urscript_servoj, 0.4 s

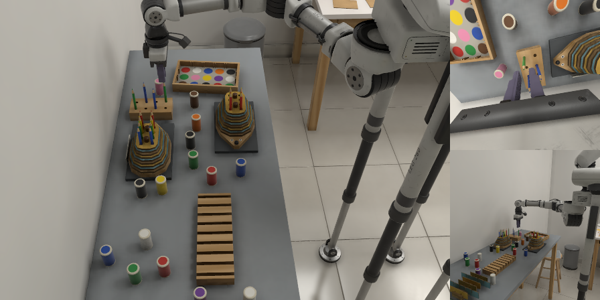R joints 64 96 -93 76 96 -89 12, 787 -265 141, -1 0 -100, 0 100 0, 17. Torso joints 656. Base. Camera 642 919 1032, -3 -69 -72, -100 4 0
servoj([1.1139, 1.6738, -1.6265, 1.3313, 1.6832, -1.5487, 0.2168])
rq_move(215)
set_torso([0.656])
set_base([0.000, 0.000, 0.0000])

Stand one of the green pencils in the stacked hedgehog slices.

servoj([1.1304, 1.6611, -1.6477, 1.3557, 1.6691, -1.5046, 0.2305])
set_base([0.000, 0.000, -0.0001])
